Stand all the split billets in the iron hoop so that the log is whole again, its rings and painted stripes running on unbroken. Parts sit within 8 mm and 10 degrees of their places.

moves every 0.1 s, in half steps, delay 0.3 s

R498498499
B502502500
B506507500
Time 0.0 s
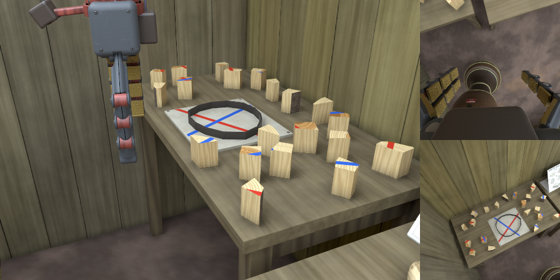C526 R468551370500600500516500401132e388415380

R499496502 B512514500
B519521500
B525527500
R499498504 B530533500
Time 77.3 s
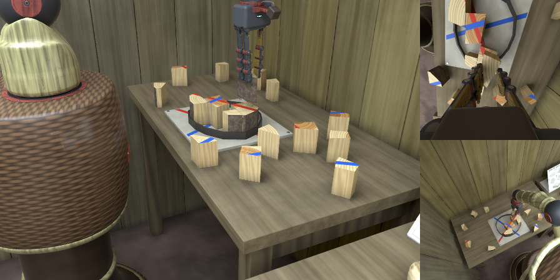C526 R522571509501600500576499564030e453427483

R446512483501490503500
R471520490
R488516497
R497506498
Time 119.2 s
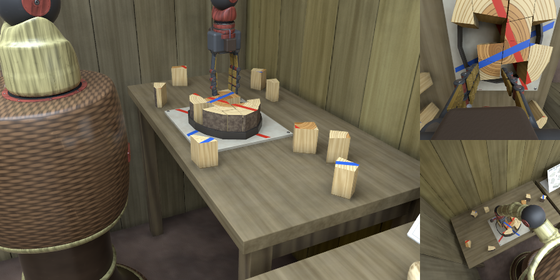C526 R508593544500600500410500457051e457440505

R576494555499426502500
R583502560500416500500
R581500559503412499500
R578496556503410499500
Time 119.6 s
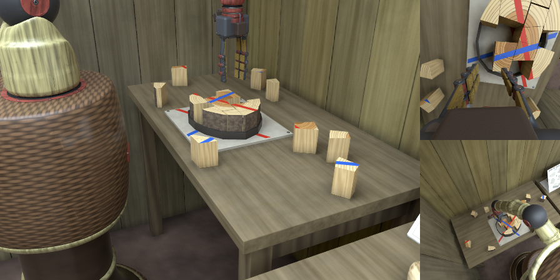C526 R516584550500600500421500439051e458439506

R578496556501412498500
R576498555501418498500
R569500551501432498500
R561502543502454497500
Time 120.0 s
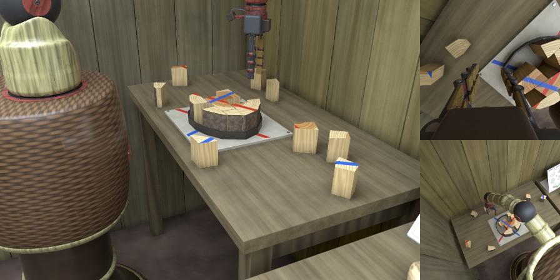C526 R534585563499600499473499404051e468450514

R544506532502474497500
R526512519
R512514508501498498500
R503508502
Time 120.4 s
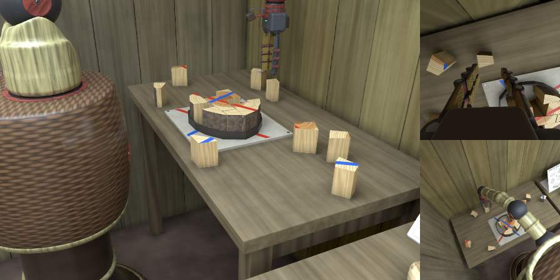C526 R550586574499600499523499403051e477463520

hold
hold
hold
hold
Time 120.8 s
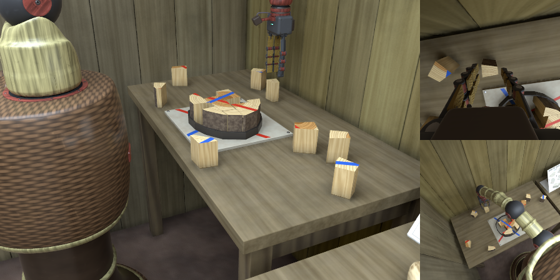C526 R554589577500600499527499404051e480468522

R499508497
R498520496
R498530496
R498528499
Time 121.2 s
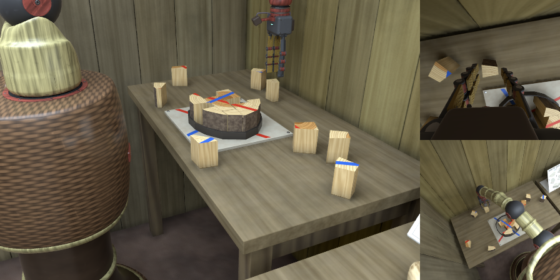C526 R554589577500600499527499404051e480468522

R498522499
R497516498500500500487
hold
hold
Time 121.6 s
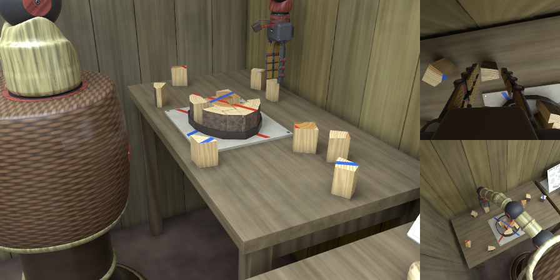C526 R554595577500600499527499404051e481472523

hold
hold
hold
hold
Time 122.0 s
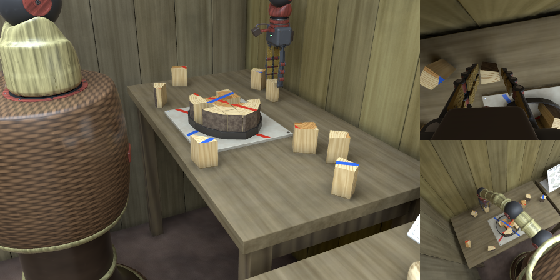C526 R554598577500600499527499404051e481473523

hold
R499492497501500498495
R498474496
R493448496500496500500
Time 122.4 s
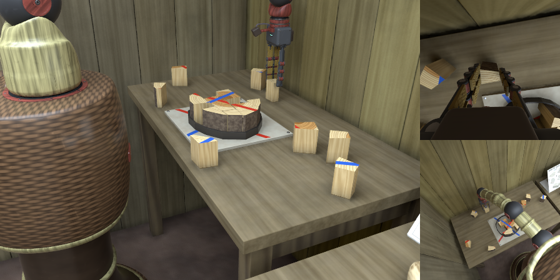C526 R554597577500600499527499404042e481473523

R484420492500484500500
R472406484500466500500
R453408473500440500500
R434424466499418502500
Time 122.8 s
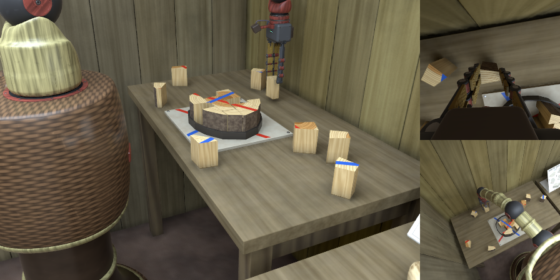C526 R554593577501600500528500404042e480469522

R418446457499406502500
R407466452497402501500
R402482452497402501500
R401490451499404502500
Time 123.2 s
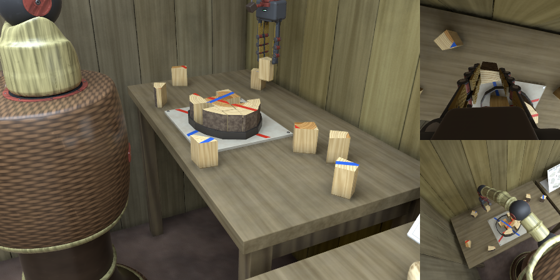C526 R545575573501600501564500424042e471452517

R403496450499408502500
R408498451499416502500
R418502457497440501500
R434506466499466502500
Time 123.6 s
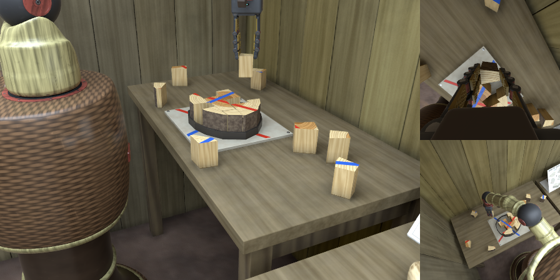C526 R524571563501600501599499485042e457438509

R457516478499484502500
R477520487
R490514493
hold
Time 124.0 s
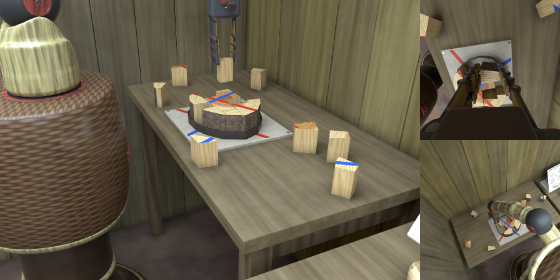C526 R507572555501600501595498531042e447431503

hold
hold
hold
hold
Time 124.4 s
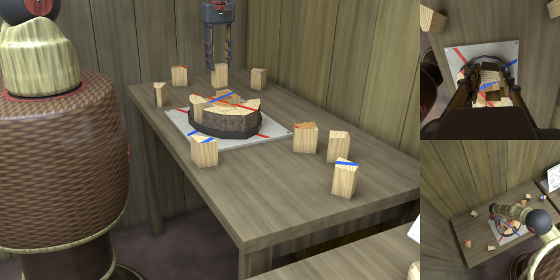C526 R504575553501600500594499533042e447431504

R498508499
R498522499
R499540497
R499548497
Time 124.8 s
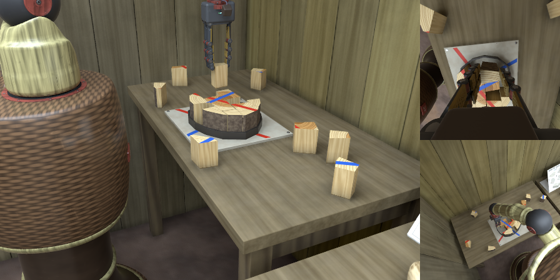C526 R504575553501600500594499533042e447431503

R499548494
R499536494
R499530494
R499526497
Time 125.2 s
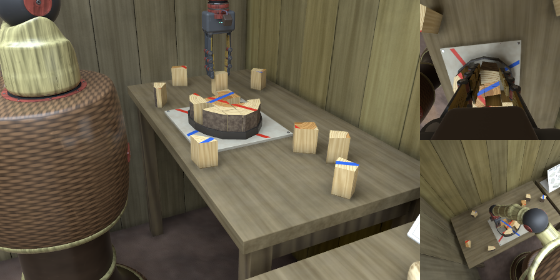C526 R504583553500600500594500533042e450435507

R498524499
R498518499
R498512499
R498506499
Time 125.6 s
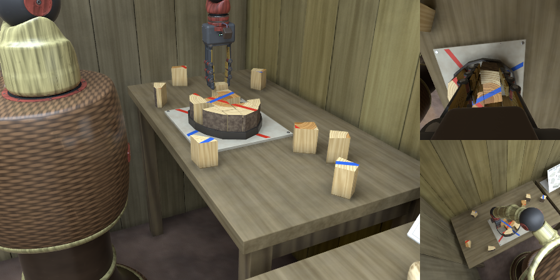C526 R504591553501600500594499533042e454440509

hold
hold
R498498499500500500510
R498498499500502500506
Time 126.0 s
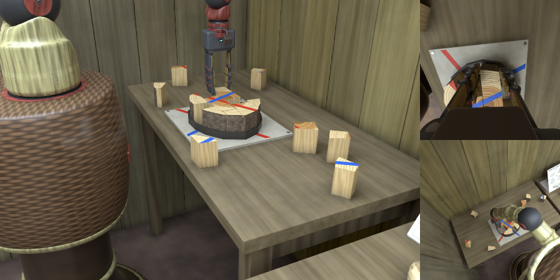C526 R504595553501600500594499533042e455442510

hold
hold
R499492497
R499474497
R500456500
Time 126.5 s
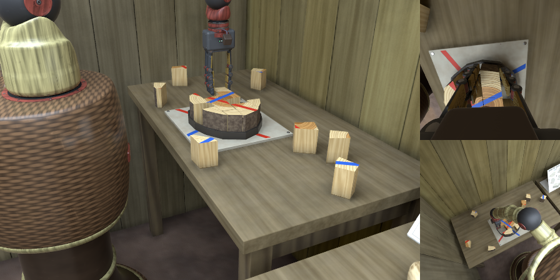C526 R504595553501600500595500532049e455442511

R511446519500496500500
R526448541500494500505
R542468566500488500500
R552488580500480500500
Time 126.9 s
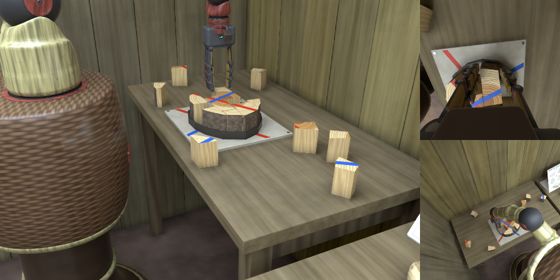C526 R504591553501600500595499532048e453439509

R555500584500474500500
R555498584500474500500
R553496583503474499500
R553496583503474499500
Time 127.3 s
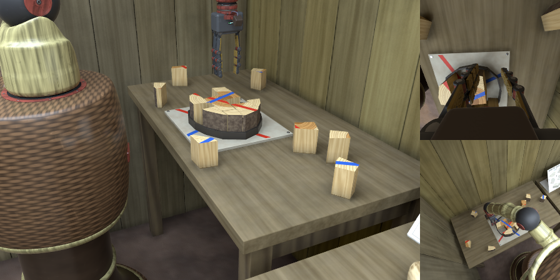C526 R513584566501600500591500541054e456442514

R553498583501474498500
R553498583502474497500
R551498582504474498500
R547498577503478499500
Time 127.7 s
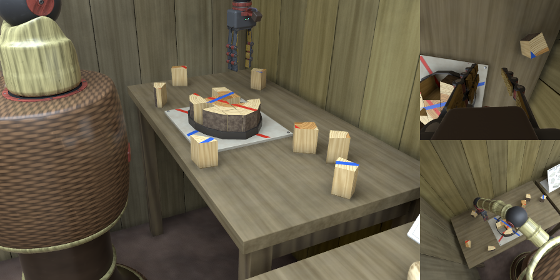C526 R525585584500600499582501558053e464454524

R541500565501486498500
R533506551502492497500
R521512533
R511516517
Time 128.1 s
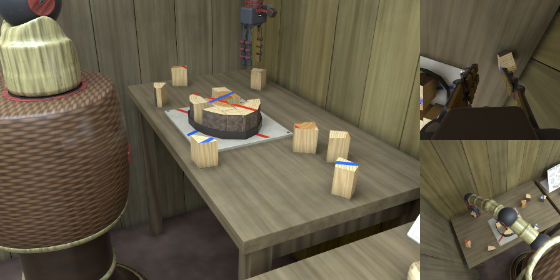C526 R537585602500600499569501572053e470469534

R504508505503500499500
hold
hold
hold
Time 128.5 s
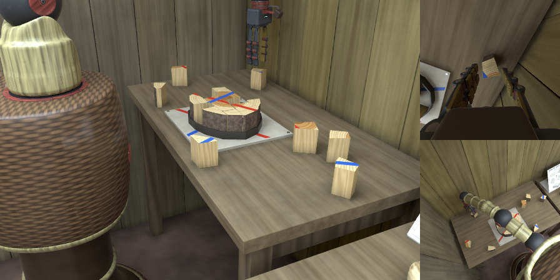C526 R543588611501600500567500574053e473480539

hold
hold
hold
R496496495
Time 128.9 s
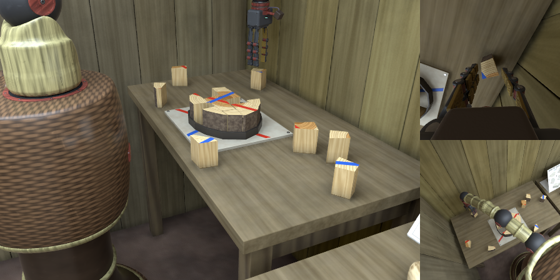C526 R543589611501600501567499575053e474481539

hold
hold
hold
R497510498
R498522496
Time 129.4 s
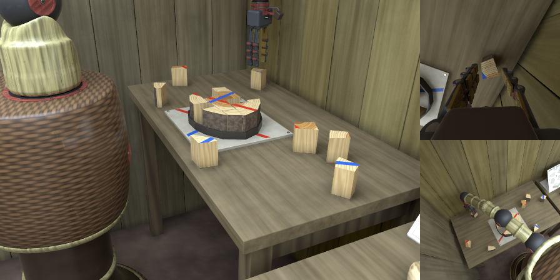C526 R543589611501600501567499575053e474480539

R498530496
R499526497500500500500
R498522499
R497516498500500500485
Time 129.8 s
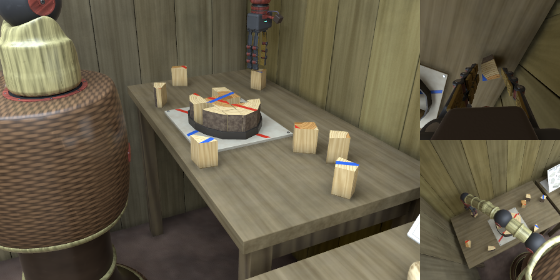C526 R543593611501600500567499575053e474482539

hold
hold
hold
R498496496
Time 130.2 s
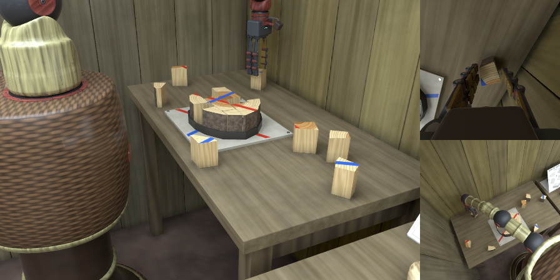C526 R543598611500600500567500575053e475486540

hold
hold
R499496497500500500495
R499492497
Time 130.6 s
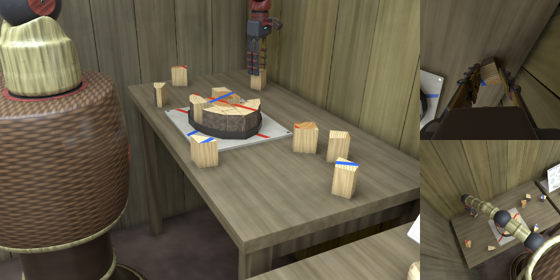C526 R543598611500600500567500575043e475486540

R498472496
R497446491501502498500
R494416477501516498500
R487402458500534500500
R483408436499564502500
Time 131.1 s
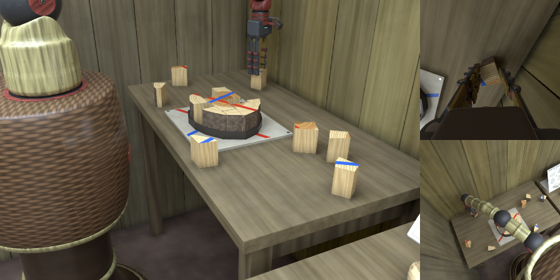C526 R543596611500600500567500575043e475485540

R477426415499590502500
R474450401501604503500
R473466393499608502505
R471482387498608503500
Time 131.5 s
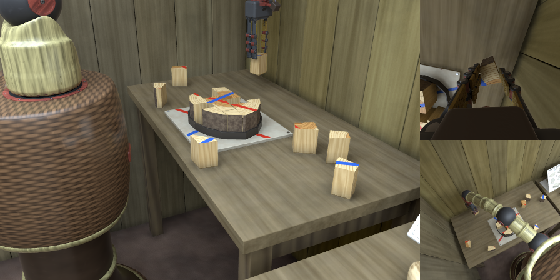C526 R541578603501600501584499555043e471467533

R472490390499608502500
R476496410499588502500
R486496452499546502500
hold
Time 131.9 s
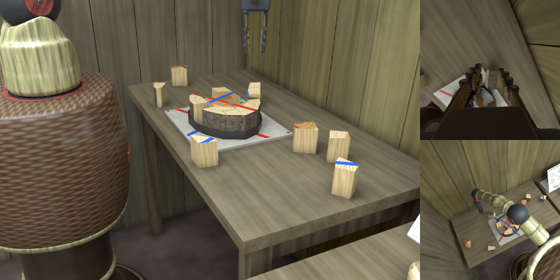C526 R535571581501600501598499480038e465449519

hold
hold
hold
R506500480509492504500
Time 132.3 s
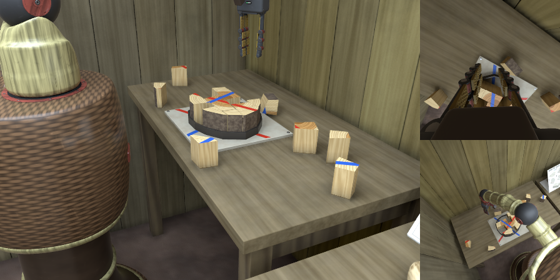C526 R532570569501600501582500442039e462443513

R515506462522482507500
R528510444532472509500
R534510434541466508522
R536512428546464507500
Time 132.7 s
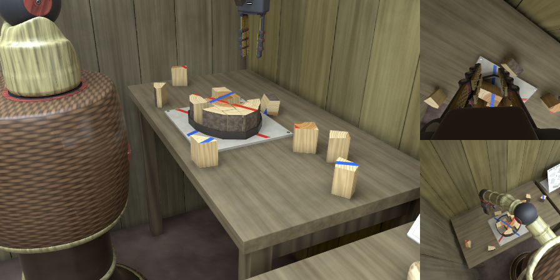C526 R532571569499600502583502444039e463443512

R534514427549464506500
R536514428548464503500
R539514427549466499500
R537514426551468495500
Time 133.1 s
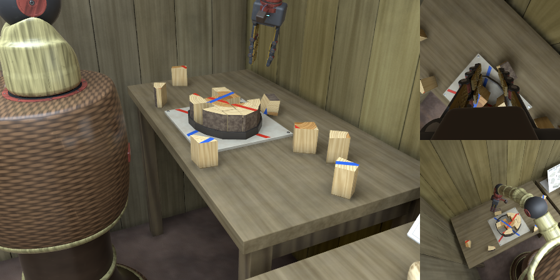C526 R539574556490595529593519468039e470444498

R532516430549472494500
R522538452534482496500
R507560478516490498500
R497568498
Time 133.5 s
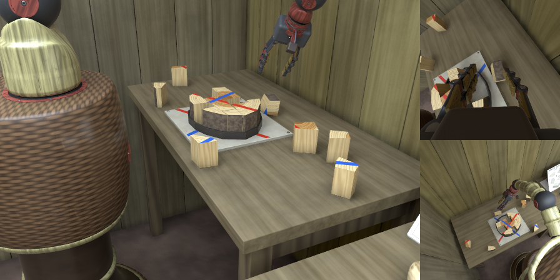C526 R547578540479579557597525500061e483454482

R497560501499500497500
R497546498
R498530496
R498514496
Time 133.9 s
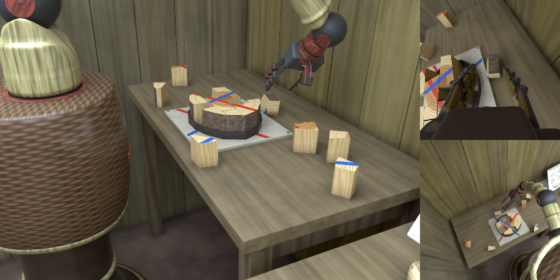C526 R550589534474570567596523513061e492467477

hold
hold
hold
R498498499
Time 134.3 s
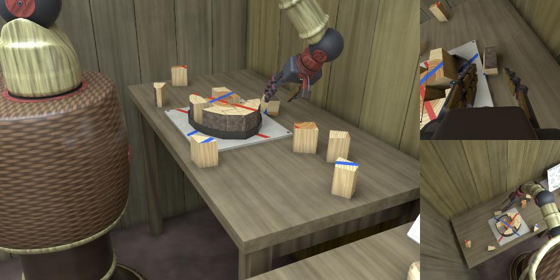C526 R550597534475570567597522513061e494472477

hold
R497504505501500503500
R495510511
R492518519501502503500
R492520523501502503500
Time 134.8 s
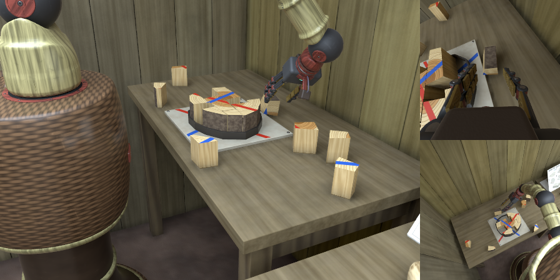C526 R550597534475570567597522513061e494472477

R488524526
R488526526
R488522521
R489516517
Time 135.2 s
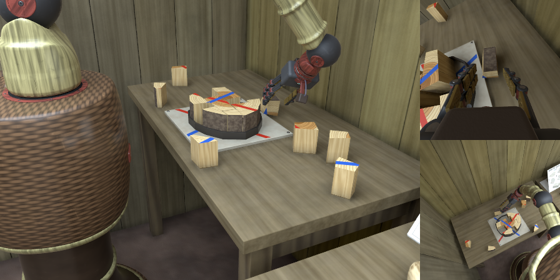C526 R549601538474569567596524512061e495476479

R491512513
R493508510500500500475
R497502505
hold
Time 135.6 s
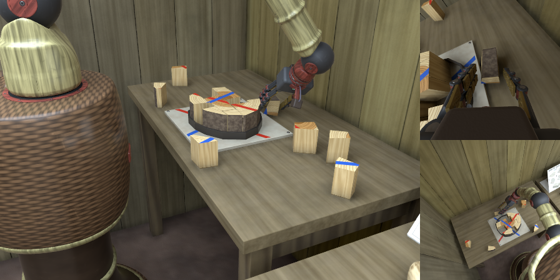C526 R546607543474569567596525512061e496479483

hold
hold
hold
hold
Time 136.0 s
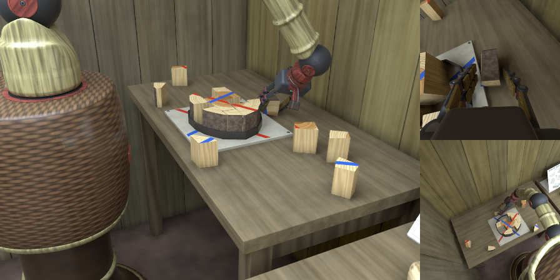C526 R546609545474569567596525512061e496481484

hold
hold
hold
R498494499
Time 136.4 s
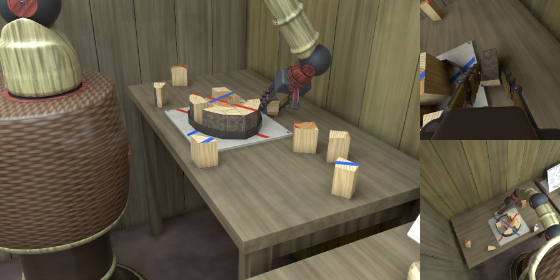C526 R546608545474569567596525512046e496481484

R498478499
R498462499498500499500
R501456503488498492500
R504462508477494485500
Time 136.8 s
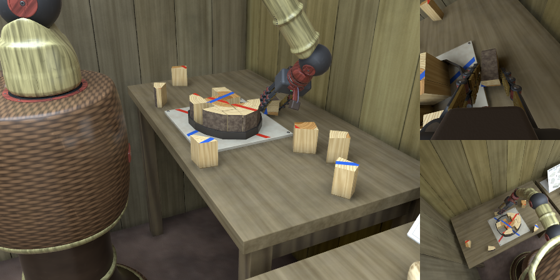C526 R546608545474569567596525512044e496480484

R508472517463490476500
R511486519454488472500
R512492522448488470500
R513490520447488472500
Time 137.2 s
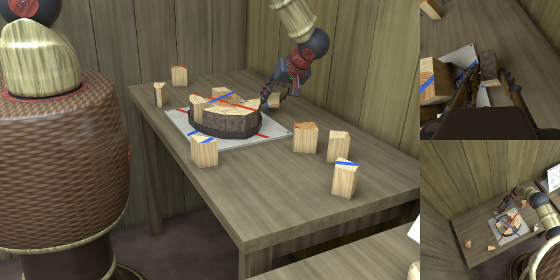C526 R547601546477576560597520512044e492472486

R513488520447486472500
R516488520445486471500
R514490522444486472500
R514488522444486475500
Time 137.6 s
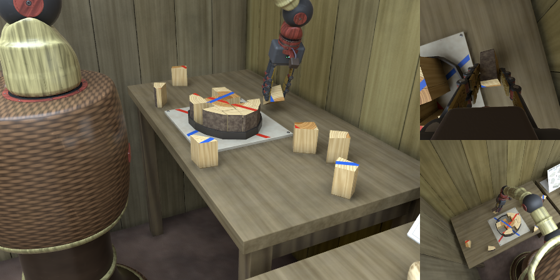C526 R549600550490596527599506516044e484462500

R514488519443486477500
R514488519442486478500
R513488520442488478500
R511488519444488480500
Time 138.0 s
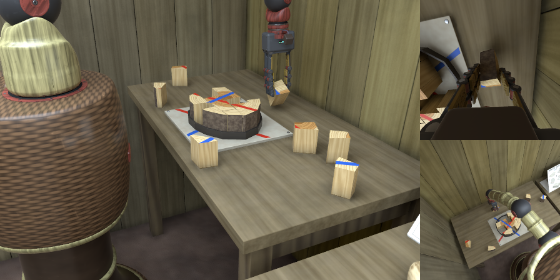C526 R553598555507599487596497527043e478465516

R509490516451490484500
R507494512458492487500
R504506505477496492500
R499518497491498496500
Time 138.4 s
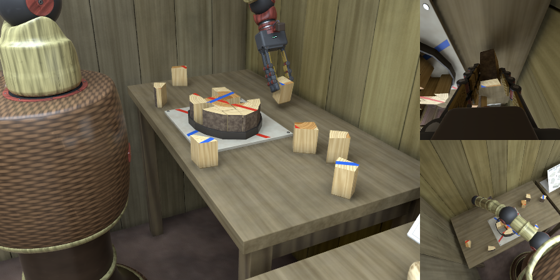C526 R556596560523583450593497538043e475480533

R497512493
hold
hold
hold
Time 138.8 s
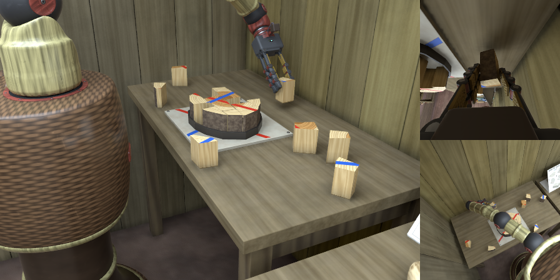C526 R558598562530571436591500541043e475492541

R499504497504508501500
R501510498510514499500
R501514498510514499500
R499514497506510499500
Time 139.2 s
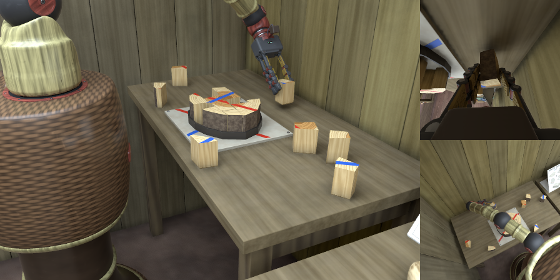C526 R557598562530571436591500542043e475493541

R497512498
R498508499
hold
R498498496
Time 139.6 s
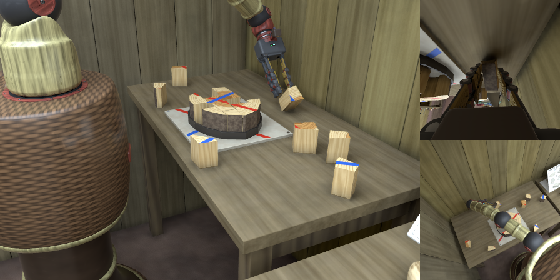C526 R558602562524574437594497533036e477496540

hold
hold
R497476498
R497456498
